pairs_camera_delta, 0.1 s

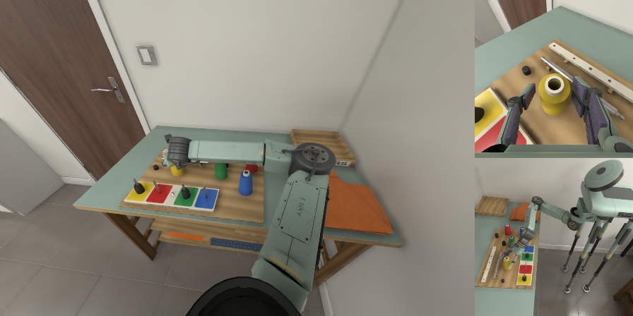R -273 13 689, -42 14 90, 82 -37 44, 66. Base. Camera 1312, 0 -77 -64

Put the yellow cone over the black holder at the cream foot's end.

position x=+0 y=+0 z=+0 rotation rx=-0.3 ry=+0.2 rz=-0.2 | base forward=+0 left=+0 turn_left=+0.0
